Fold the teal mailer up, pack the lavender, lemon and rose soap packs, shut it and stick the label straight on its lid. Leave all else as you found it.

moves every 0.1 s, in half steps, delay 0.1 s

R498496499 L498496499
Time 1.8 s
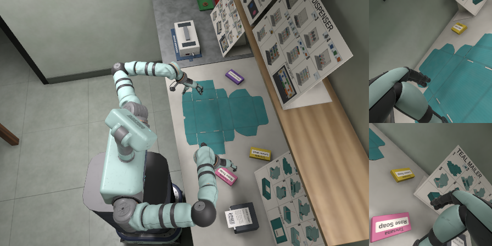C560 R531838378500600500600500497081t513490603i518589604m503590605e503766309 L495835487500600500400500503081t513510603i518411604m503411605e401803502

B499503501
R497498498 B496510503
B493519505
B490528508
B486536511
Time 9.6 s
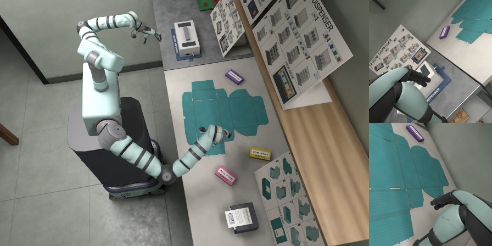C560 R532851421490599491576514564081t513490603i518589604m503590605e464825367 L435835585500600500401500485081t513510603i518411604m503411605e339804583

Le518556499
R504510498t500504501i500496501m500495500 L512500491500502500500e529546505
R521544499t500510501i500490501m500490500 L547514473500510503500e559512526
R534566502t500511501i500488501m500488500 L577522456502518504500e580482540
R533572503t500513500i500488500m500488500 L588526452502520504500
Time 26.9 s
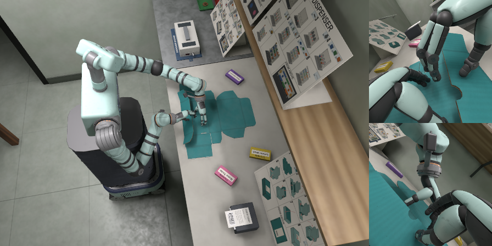C560 R492867467554583517579444524030t513518604i518560606m504561605e418871392 L504877471480597486454504589081t513511603i518411604m504410605e444841538

Re601448442
Rt499496501e604438452
Re602430463
Re598422475
Rt500496500e592416486 Lm500516502
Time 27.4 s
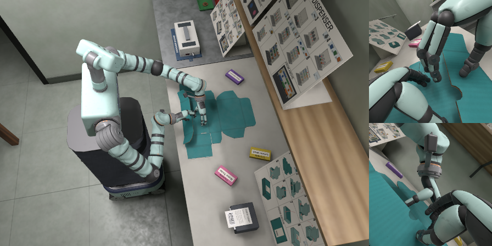C560 R492867467554582517579443524030t512518605i518560606m504561605e443857380 L504877471480597486454504589081t513511603i518411604m504411605e444841538

Re587412499
Re581410510
R508508496498502503500t500497501e562422515
R499496494496504512500t501497501e533456510 Lm501515502
R488486496494506521500 Lm500515502
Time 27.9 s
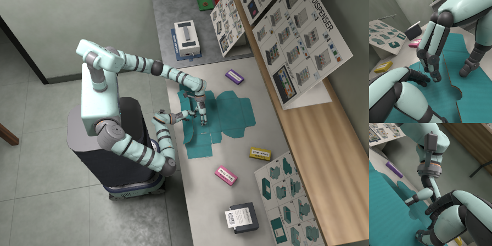C560 R492867467553583517579444524030t513518604i518560606m504561605e465835381 L504877471479597485454504589081t513511603i518411604m504411605e444841538

R478482496492508527500t499497501
R471482498493510532500 Lm498514502
R467490500493510535500t499500500e493522522
R472500501491512534500t499501500e492522527 Lm498513502
R476506504491512534500t500502499e494520531
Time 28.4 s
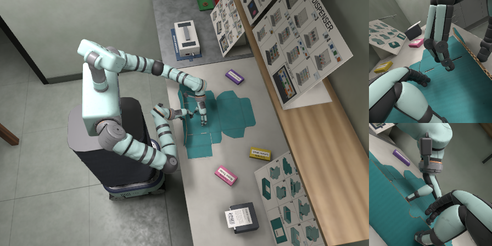C560 R485865466530595508593469520033t513515605i518560606m504561605e465837384 L504877471479597485454504589081t513511603i518411604m504412605e443841538

R478508506494512533500t500503499e499510530
R479510507494512531500e499508527
R484508508496508525500e497508523 Lm498513503
R492504504499504512500 Lm498512503
hold
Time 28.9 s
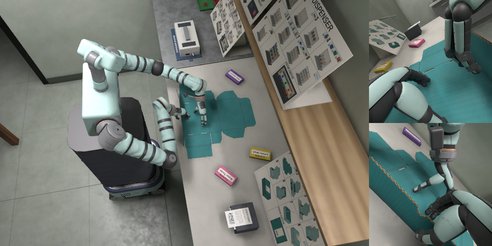C560 R479867467501600500599499511030t512518604i518560606m504561605e463841392 L504877471479597485455504589081t513511603i518411604m504411605e443841538

R500498500
hold
Rt500504500i500493499m500496500 L494500508m498512502
R498498499 L493462522
R496498499t500504500i500493499m500495500 L488426534509502502500
Rt500504500i500495500m500495500 L477416543511504499500m501494499
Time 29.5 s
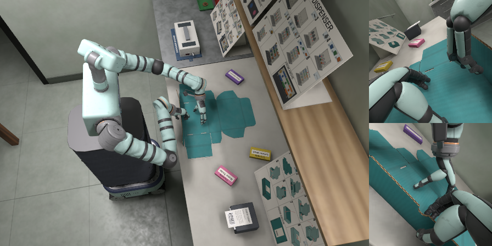C560 R479868467500600500599500510024t513521604i518556605m504558605e463842392 L503873473478597487455502589081t513511603i518411604m502420607e444840541

Rt500504500m500495500 L461424550517508495500m501489498
Ri500496500m500495500 L447440558525512491500
Rt500504500i500495500m500495500 L438452563530516488500m501494498
Rt500504500i500495500m500495500 L434456565531518486500
Rt500504500i500495500m500495500 L431458565532518485500m500499500e479456560
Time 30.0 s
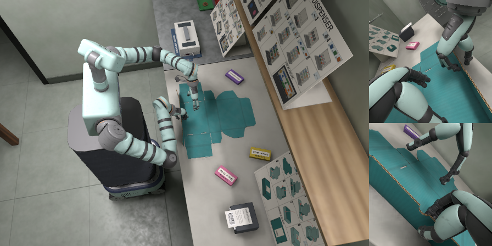C560 R478868467500600500599500510012t513525604i518549605m504551605e463842392 L492855488486599507462489592081t513511603i518411604m503412605e442829558

Rt500504500i500495500m500495500 L428458566534518486500e477454556
Rt500504500i500495500m500495500 L428462566533516488500
Rt500504500m500495500 L428472566526514490500
Rt500503499m500499499 L427486564521510493500
Rt502517493i499488495m500496497 L424502565512506497500
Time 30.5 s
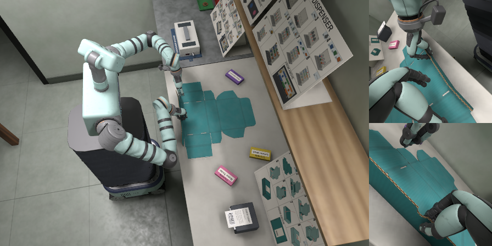C560 R478868467500600500599500510001t513530605i518543606m504544606e463842392 L474846508504594535473468591081t513511603i518411604m503410605e433816575

Rt504530484i498480489m500491494 L432510554
Rt505535479i497476485m500489493 L463506527503502502500
Rm501490494 L489500507
Ri497476485m501489494 L498498499502500501500
Ri497476486
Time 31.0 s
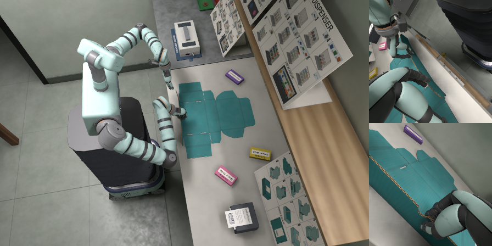C560 R478868467500600500599500510000t513533604i518542605m505542604e463842392 L461847519507591540475463589081t513511603i518411604m503411605e421813584

hold
L497500498
R498500499 L496520499e494530495
R501504498 L496546499e485548493
R501506498 L496560499
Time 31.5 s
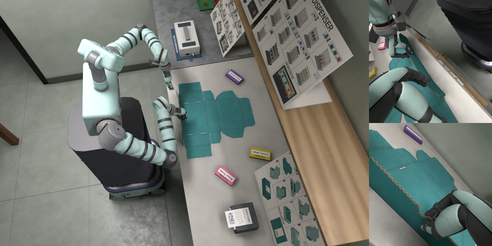C560 R478868467501600500599499510000t512532604i518541605m501542604e463842392 L461849519507591540475463589081t513511603i518411604m503411605e420815584

R501510498 L496562499
L507546508
L524524519500498503500
L538508520498498506500
L547500514497496508500
